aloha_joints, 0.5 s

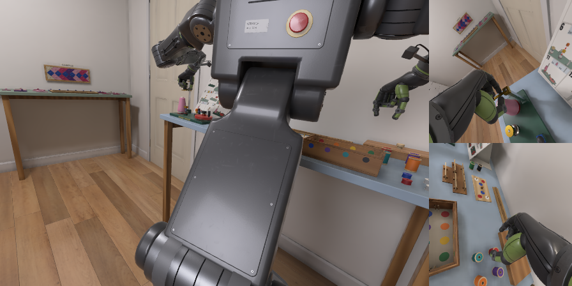R joints 114 98 -117 132 86 -53 -1, 347 -311 965, 0 0 -100, 81 58 0, 33, tips 16 14 124, 15 80 125, 6 44 74, -10 40 66, -21 40 59. L joints 52 65 -39 73 35 -88 72, 497 625 951, 1 1 -100, -26 -97 -1, 1, tips 18 -35 106, 18 -59 108, 6 -44 74, -10 -40 66, -22 -39 60. Torso joints 423. Base. Camera -509 -123 1005, 85 44 -28, 48 -87 9
[0.906, 1.140, -0.687, 1.266, 0.617, -1.527, 1.248, 0.01, 0.018, -0.035, 0.106, 0.018, -0.059, 0.108, 0.006, -0.044, 0.074, -0.010, -0.040, 0.066, -0.022, -0.039, 0.060, 1.994, 1.714, -2.045, 2.309, 1.498, -0.923, -0.015, 0.34, 0.016, 0.014, 0.124, 0.015, 0.080, 0.125, 0.006, 0.044, 0.074, -0.010, 0.040, 0.066, -0.021, 0.040, 0.059, 0.423, 0.000, 0.000, 0.000]

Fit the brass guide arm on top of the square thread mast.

[0.940, 1.188, -0.657, 1.305, 0.645, -1.586, 1.202, 0.31, 0.015, -0.016, 0.109, 0.015, -0.080, 0.109, 0.006, -0.044, 0.074, -0.010, -0.040, 0.066, -0.021, -0.039, 0.060, 1.994, 1.715, -2.045, 2.310, 1.498, -0.923, -0.014, 0.34, 0.016, 0.014, 0.124, 0.016, 0.080, 0.125, 0.006, 0.043, 0.074, -0.010, 0.041, 0.065, -0.021, 0.040, 0.059, 0.423, 0.000, 0.000, 0.000]
